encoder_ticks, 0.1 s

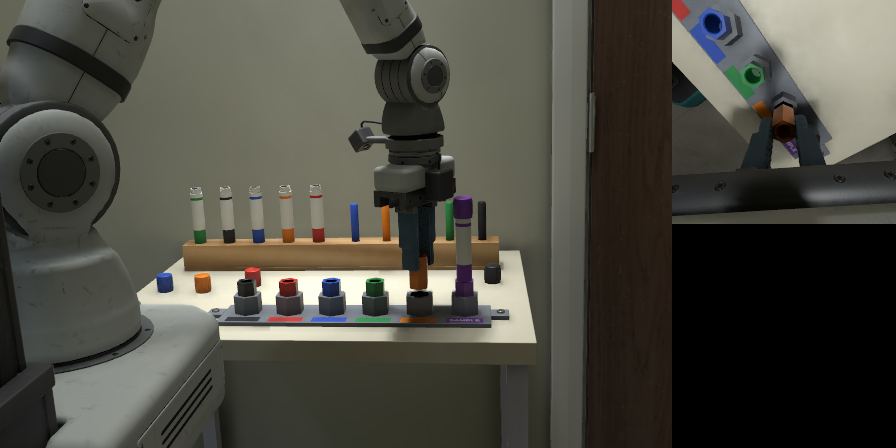R joints 42 28 120 0 32 -103, 391 -303 78, 0 0 -100, 87 -50 0, 21. Torso joints 536. Base. Camera -590 -374 353, 96 17 -23, 16 -99 -5
2531,2362,3414,2051,2415,881,21,536,0,0,2048

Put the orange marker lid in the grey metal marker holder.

2531,2375,3416,2051,2400,881,17,536,0,0,2048
